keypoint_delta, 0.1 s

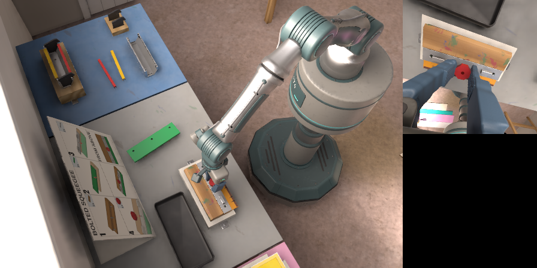R 46 1180 458, 0 100 0, -47 0 88, 28. Base. Camera 2111, 1 88 47, 100 -1 0

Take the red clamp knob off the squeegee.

R496497500487499525515499477
